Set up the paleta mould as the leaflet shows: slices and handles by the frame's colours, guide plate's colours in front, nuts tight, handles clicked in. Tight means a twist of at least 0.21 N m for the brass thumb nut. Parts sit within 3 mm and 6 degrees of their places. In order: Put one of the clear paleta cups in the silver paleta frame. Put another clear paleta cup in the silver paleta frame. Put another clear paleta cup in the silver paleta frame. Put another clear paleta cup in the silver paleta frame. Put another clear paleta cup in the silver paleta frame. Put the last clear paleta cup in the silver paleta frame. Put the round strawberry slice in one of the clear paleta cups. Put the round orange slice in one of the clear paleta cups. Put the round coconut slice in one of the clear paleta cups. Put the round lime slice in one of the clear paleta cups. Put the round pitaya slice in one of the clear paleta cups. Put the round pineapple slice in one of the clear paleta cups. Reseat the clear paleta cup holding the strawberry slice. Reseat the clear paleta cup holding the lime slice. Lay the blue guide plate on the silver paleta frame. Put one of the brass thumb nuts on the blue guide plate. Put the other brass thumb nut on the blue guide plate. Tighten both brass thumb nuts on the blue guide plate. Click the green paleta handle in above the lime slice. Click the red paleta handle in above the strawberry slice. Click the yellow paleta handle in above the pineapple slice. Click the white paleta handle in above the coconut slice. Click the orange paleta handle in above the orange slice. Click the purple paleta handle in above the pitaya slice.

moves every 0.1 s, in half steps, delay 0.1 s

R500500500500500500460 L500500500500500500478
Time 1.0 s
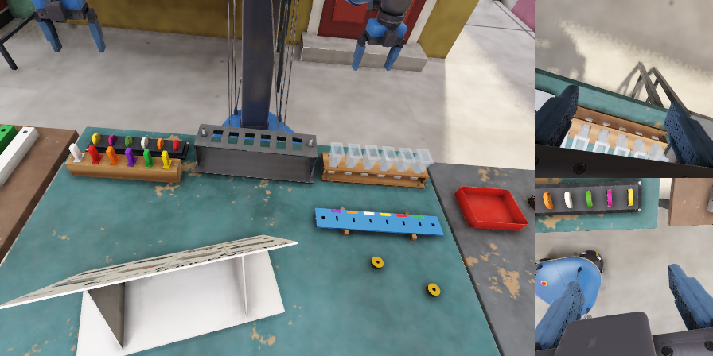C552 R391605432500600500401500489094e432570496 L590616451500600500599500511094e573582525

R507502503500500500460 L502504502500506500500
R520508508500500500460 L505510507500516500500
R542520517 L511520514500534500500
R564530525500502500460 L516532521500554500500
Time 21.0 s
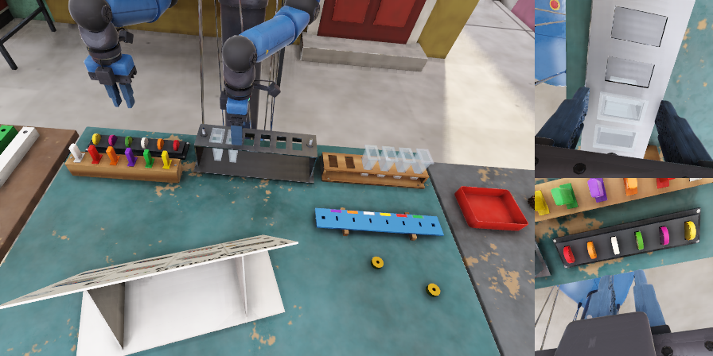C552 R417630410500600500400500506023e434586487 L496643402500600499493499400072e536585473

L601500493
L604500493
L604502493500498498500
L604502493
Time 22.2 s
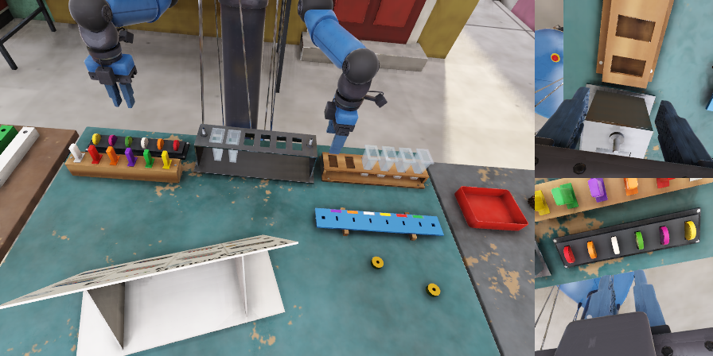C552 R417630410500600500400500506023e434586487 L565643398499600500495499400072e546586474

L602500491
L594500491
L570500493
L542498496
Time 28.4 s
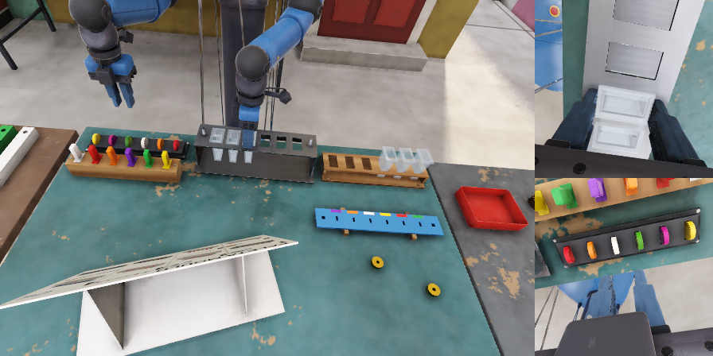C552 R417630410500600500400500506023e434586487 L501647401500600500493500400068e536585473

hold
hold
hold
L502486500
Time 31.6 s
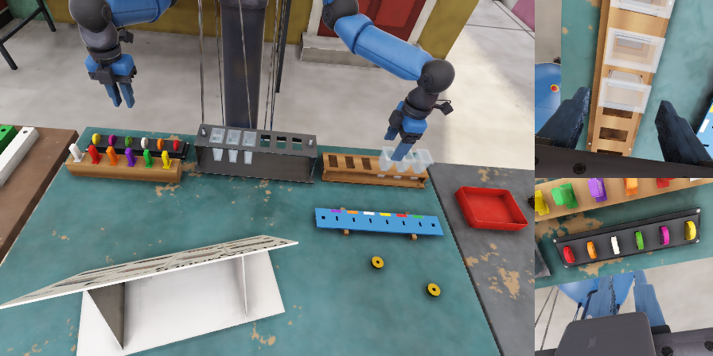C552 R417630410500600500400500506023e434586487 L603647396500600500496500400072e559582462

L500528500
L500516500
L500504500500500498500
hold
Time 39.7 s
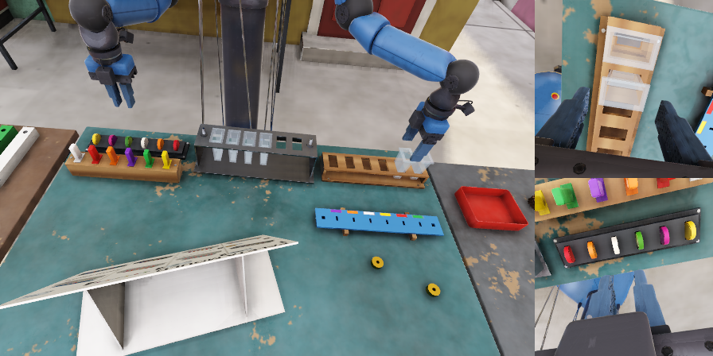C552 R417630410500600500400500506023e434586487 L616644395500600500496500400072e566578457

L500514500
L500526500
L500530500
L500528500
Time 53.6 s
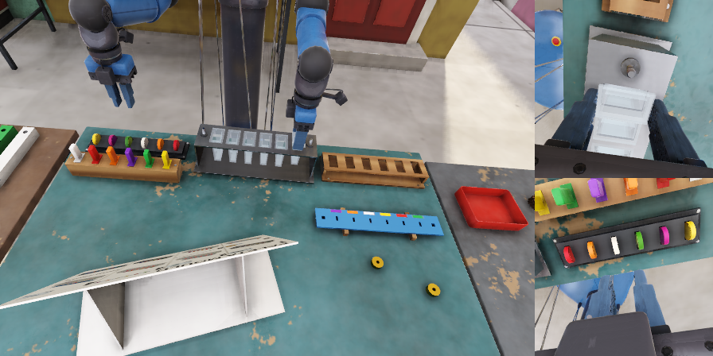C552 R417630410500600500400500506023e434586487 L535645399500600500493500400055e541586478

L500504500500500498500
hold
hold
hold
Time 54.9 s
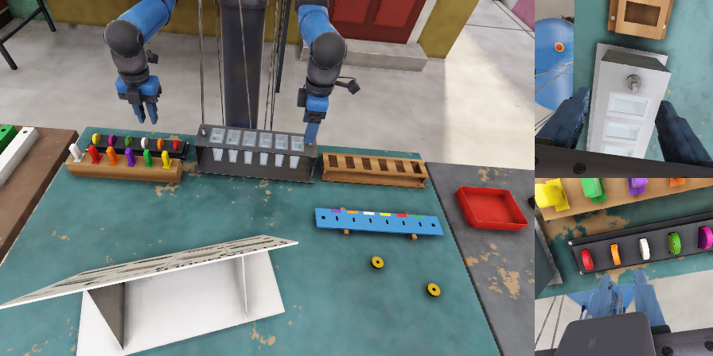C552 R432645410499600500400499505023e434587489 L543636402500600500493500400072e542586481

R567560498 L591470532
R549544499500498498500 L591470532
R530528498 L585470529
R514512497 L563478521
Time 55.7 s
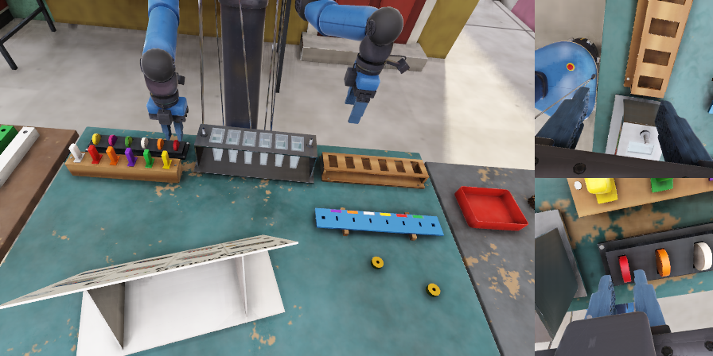C552 R445658409500600500400500504023e435586487 L571627411500600500493500400072e543587484

L500500500
hold
R498504500500500498500
R496510499499500494500
R496518499499500492500
R498524498499500492500
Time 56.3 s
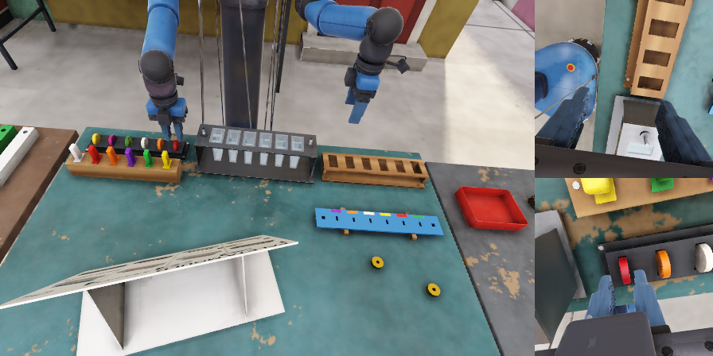C552 R445659409502600500400502504023e435587488 L571627412500600500493500400072e543587484

R498524500499500494500
R498522500
R500514500
hold
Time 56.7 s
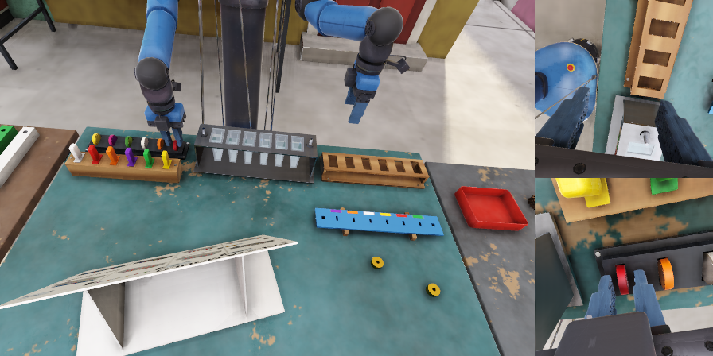C552 R444664409507600499400507504023e435586487 L571627411500600500493500400072e543587484

hold
R500500502500500500497
hold
hold
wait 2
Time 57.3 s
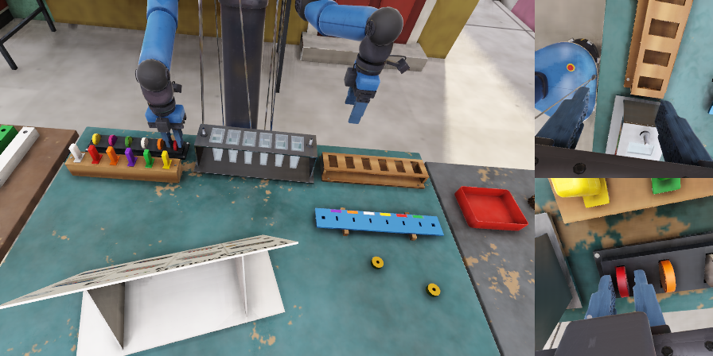C552 R444665409507600499400507504023e435586487 L571627412500600500493500400072e543587484

R500498500500500500497
hold
R500500500500500500497
hold
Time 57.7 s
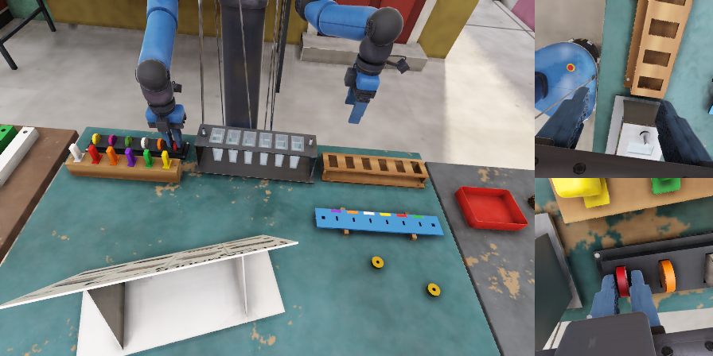C552 R444665409506600499400507504017e435586487 L571627411500600500493500400072e543587484

R500500500500500500497
hold
R500500500500500500497
hold
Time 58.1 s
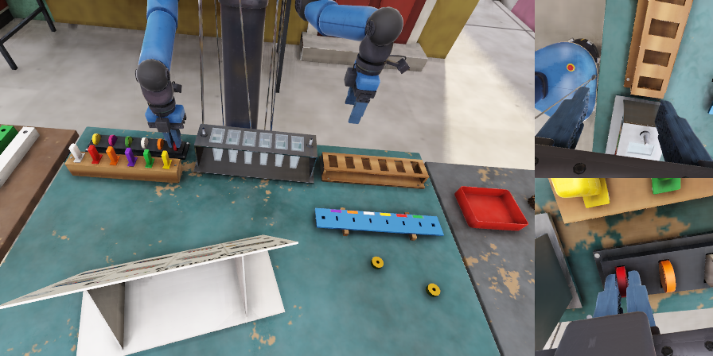C552 R444665409507600499400507504009e435586487 L571627411500600500493500400072e543587484

R500500500500500500497
hold
hold
hold
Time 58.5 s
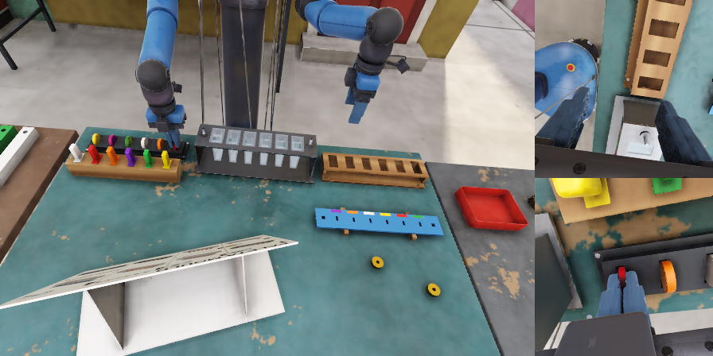C552 R444665409507600499400507504006e435586487 L571627412500600500493500400072e543587484

hold
R500486500500500500507
R500468500
R500444500
R502422500
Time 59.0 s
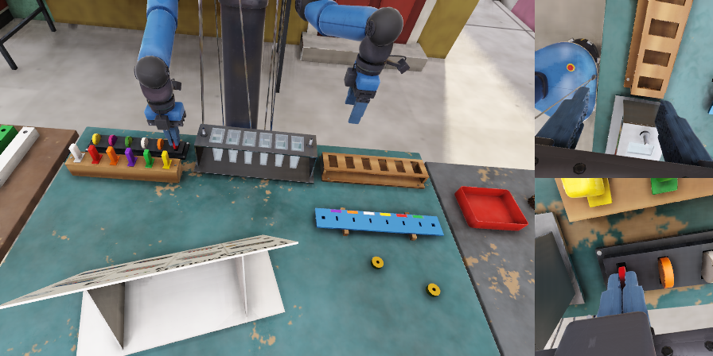C552 R444660409507600499400507504005e434587488 L571627411500600500493500400072e543587484

R510412500
R524412498
R544426494502500500500
R561444491
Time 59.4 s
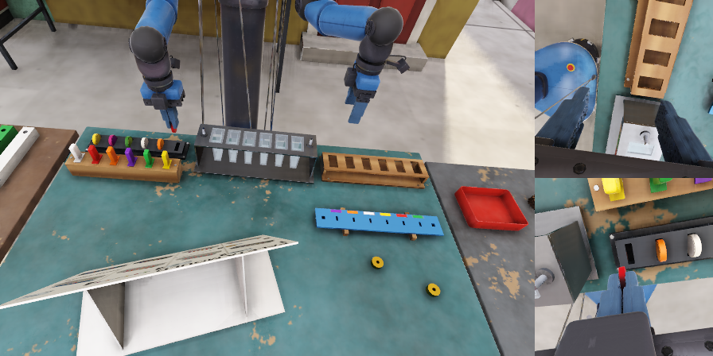C552 R447643409507600499400507504006e434587489 L571627412500600500493500400072e543587484

R581464489502500498500
R594482489
R597492486499502496500
R599498486
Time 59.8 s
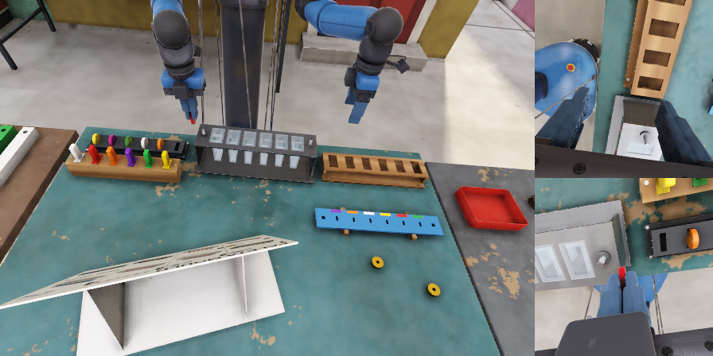C552 R464634407507600500400507504006e437586483 L571627411500600500493500400072e543587484

R601500487
R601500487499500496500
R599500486
R599500486501502496500
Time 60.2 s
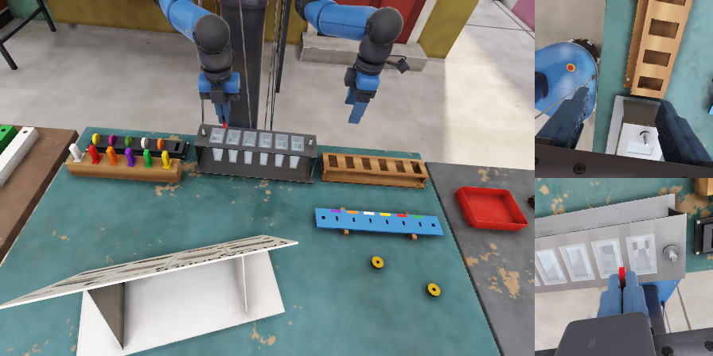C552 R489634404509600499401509505006e445584472 L571627412500600500493500400072e543587484

R601500487
R599500488
R593498487499502496500
R585498488
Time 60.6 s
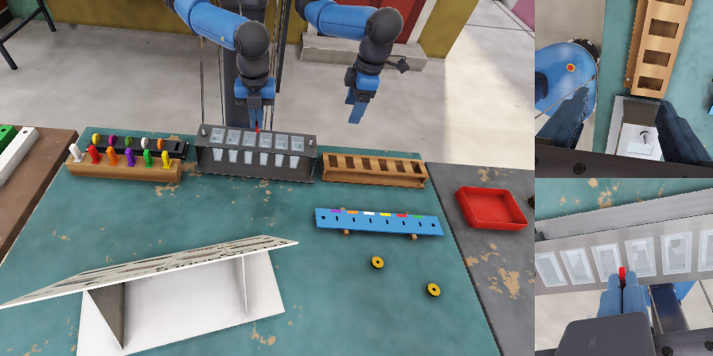C552 R511635401510599500401510506006e457579463 L571627411500600500493500400072e543587484

R564500492
R538498495
R516498497
hold
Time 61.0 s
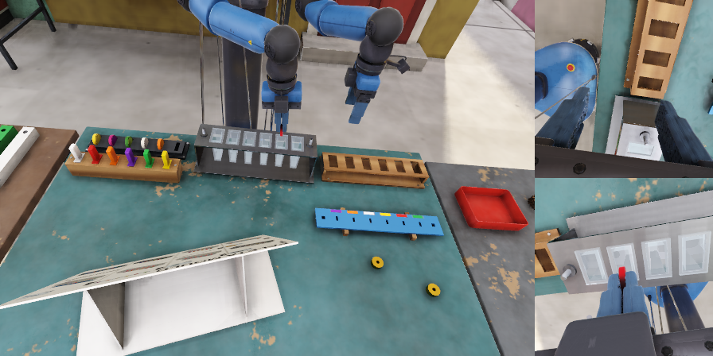C552 R523634399511599499401511507006e463576459 L571627411500600500493500400072e543587484

hold
hold
R500512500
R500526500
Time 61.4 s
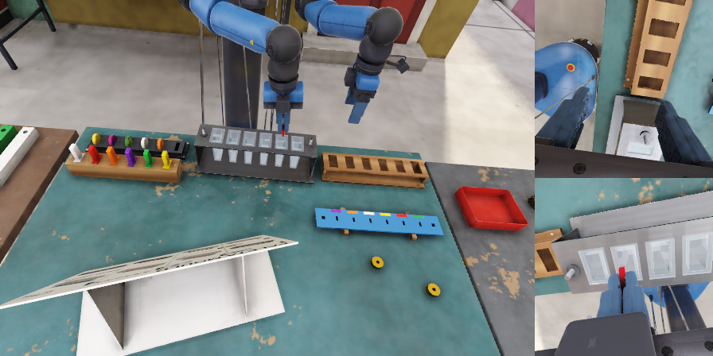C552 R523635399512599499401512507006e463576459 L571627412500600500493500400072e543587484

R500534500
R500538500
R500536500
R500528500498500498510
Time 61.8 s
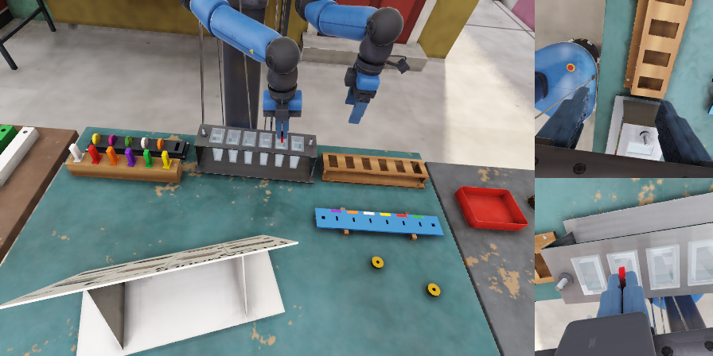C552 R523643399511599500401511507006e463576458 L571627411500600500493500400072e543587484

R500514500
R498504500500500500500
hold
hold
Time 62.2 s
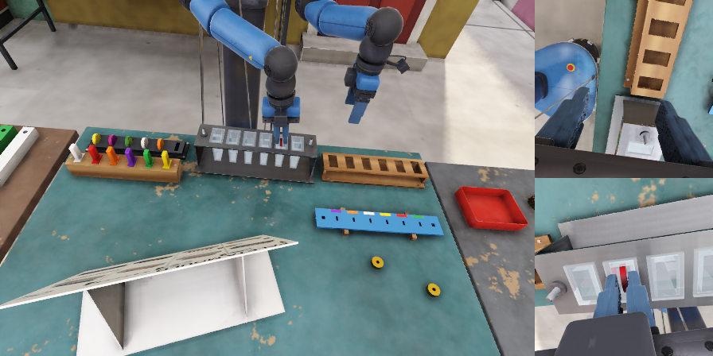C552 R523646399512599499401512507016e463576458 L571627411500600500493500400072e543587484

hold
hold
hold
hold
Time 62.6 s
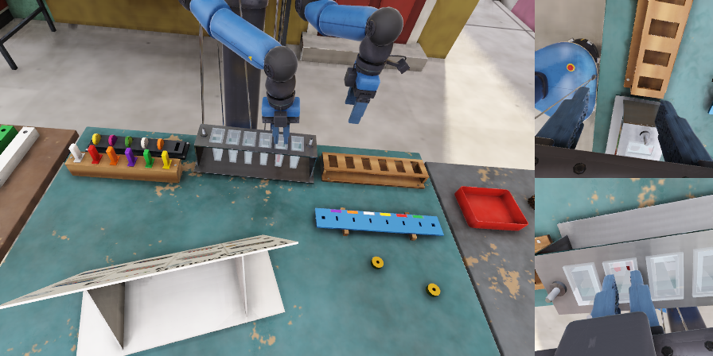C552 R523646399512599499401512507016e463576458 L571627411500600500493500400072e543587484

hold
R500486500
R496474501500500500507
R482470503
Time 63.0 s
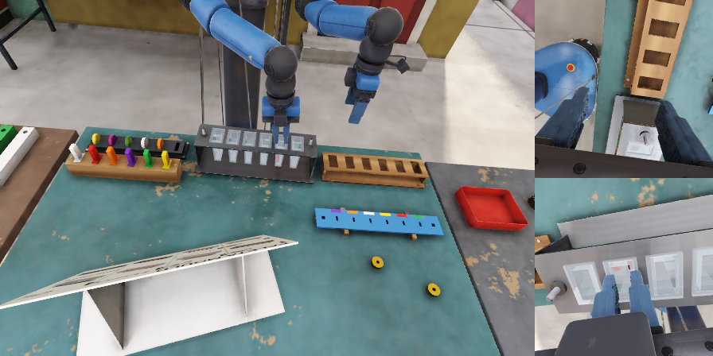C552 R523644399512599499401512507016e463576459 L571627411500600500493500400072e543587484

R466474504
R440486507
R419496511500498502500
R407502513
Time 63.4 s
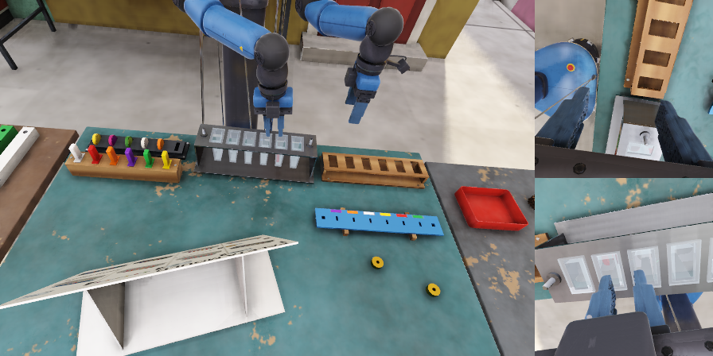C552 R513639400512599499401512507023e454580464 L571627411500600500493500400072e543587484

R401502512
R399502513500500502500
R401502512
R401502512501498504500
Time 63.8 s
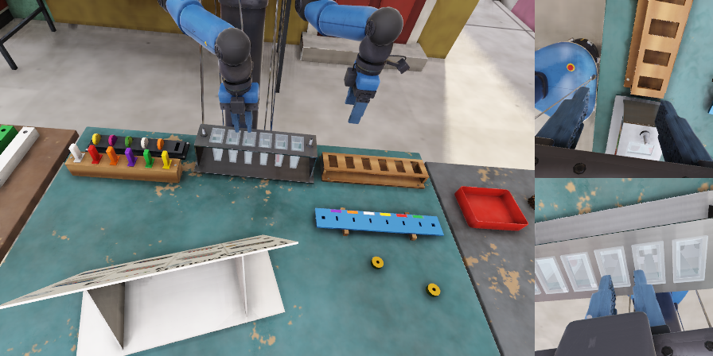C552 R491639403511599499401511506023e443585474 L571627411500600500493500400072e543587484

R401502512
R401506512
R401512512501500504500
R403522512
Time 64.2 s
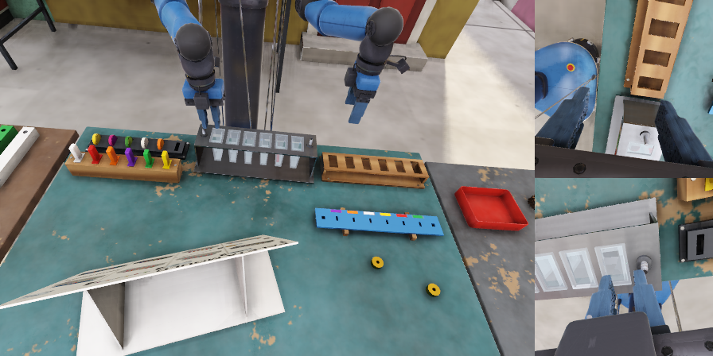C552 R471640405510599499401510505023e438586480 L571627411500600500493500400072e543587484

R405532512
R408542511498498502500
R414548510
R419550511501500504500
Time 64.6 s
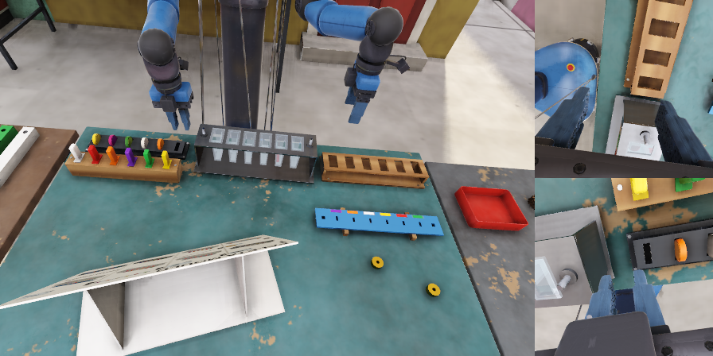C552 R448648408509600499400509504023e434587488 L571627412500600500493500400072e543587484

R426548508501500504500
R446536504
R466522502
R484510501
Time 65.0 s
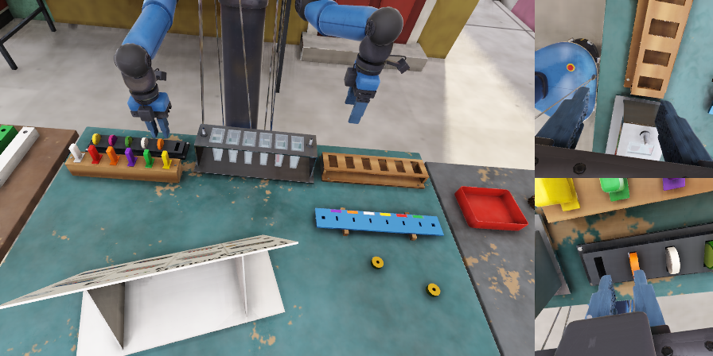C552 R434657410508600500400508504023e434587489 L571627411500600500493500400072e543587484

hold
hold
R500514500
R500528500
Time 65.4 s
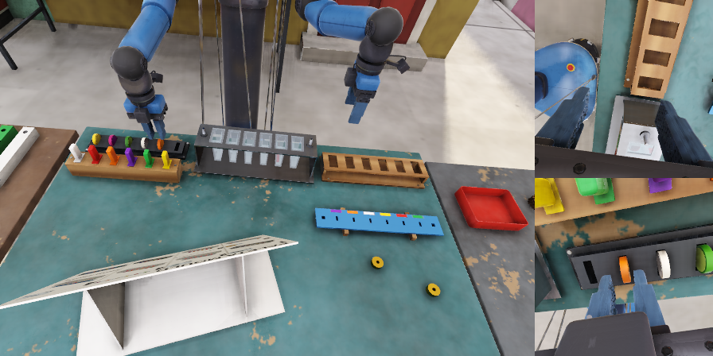C552 R433658410507600500400507504023e434587488 L571627412500600500493500400072e543587484

R498532500
R498528500
R500516500
R500504500
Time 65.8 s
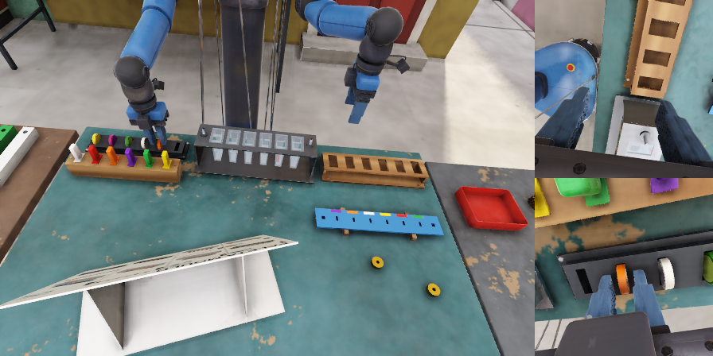C552 R432665410507600500400507504023e434586487 L571627411500600500493500400072e543587484

R500500500
R500500500500500502497
hold
hold
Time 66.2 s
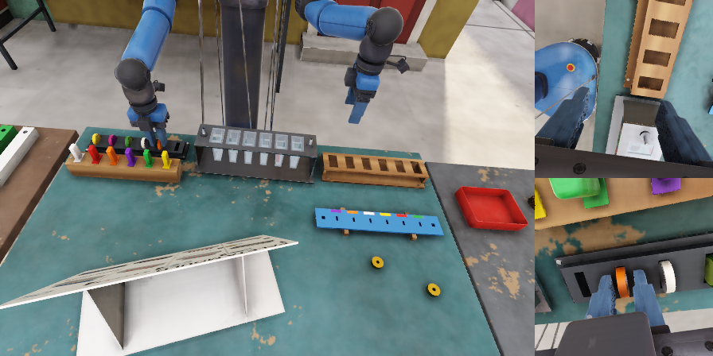C552 R432665410506600500400506504023e434586487 L571627412500600500493500400072e543587484

R500500502500500498497
hold
R500498500500500500497
hold
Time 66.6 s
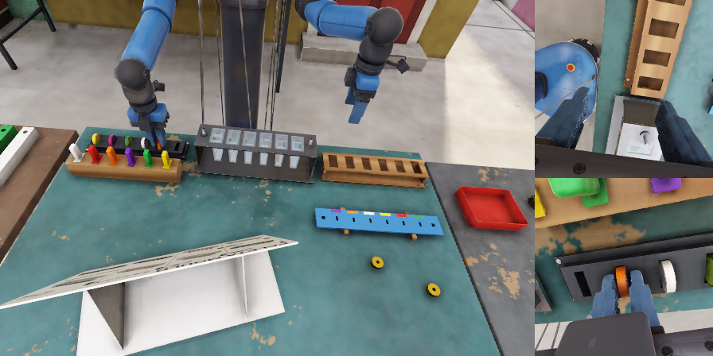C552 R432665410507600500400507504013e434586487 L571627411500600500493500400072e543587484

R500500500500500500497
hold
R500500500500500500497
hold
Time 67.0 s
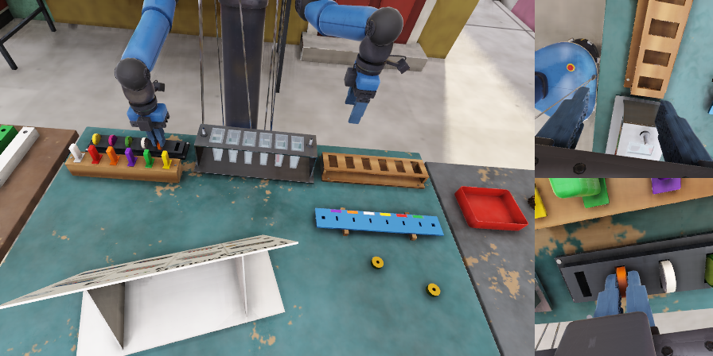C552 R432665410507600500400507504008e434586487 L571627412500600500493500400072e543587484

hold
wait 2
R498486500
R498468500
R500444500
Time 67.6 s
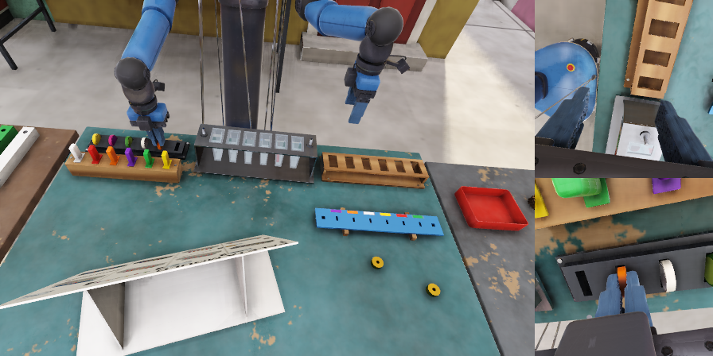C552 R432664410507600500400507504008e434586487 L571627411500600500493500400072e543587484

R502422500
R512410500
R524412498
R544426494
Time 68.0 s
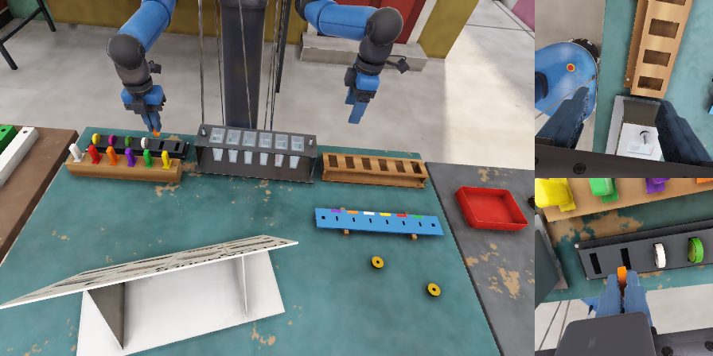C552 R433648410507600499400507504008e434587490 L571627412500600500493500400072e543587484

R561444491502500498500
R579464487
R593482485499502496500
R599494486499502496500
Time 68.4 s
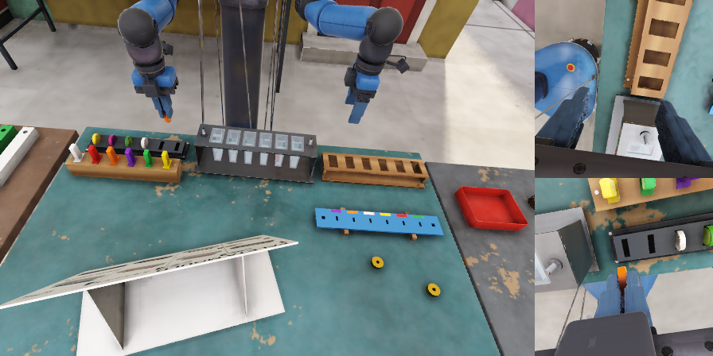C552 R446635408507600500400507504008e435586487 L571627412500600500493500400072e543587484

R601498485501502496500
R601498483
R601500483499500496500
R597500486499502496500
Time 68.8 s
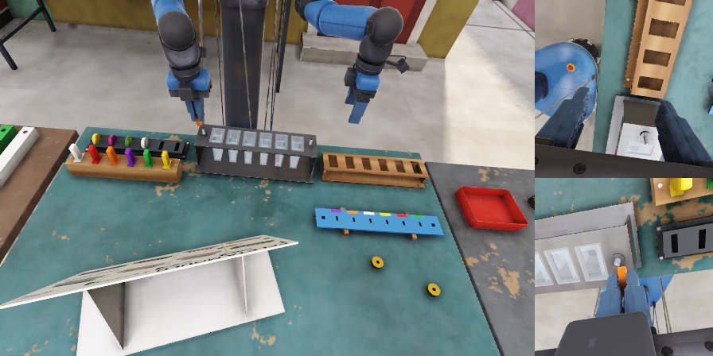C552 R468634404509600499401509506008e438586480 L571627412500600500493500400072e543587484

R587500488499502496500
R563500490
R540500495499500496500
R518500497
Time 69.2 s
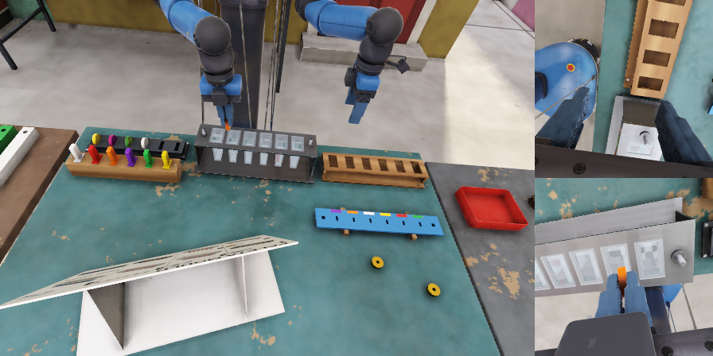C552 R488634402511599499401511507008e444584472 L571627411500600500493500400072e543587484

R504500499
hold
hold
R500512500
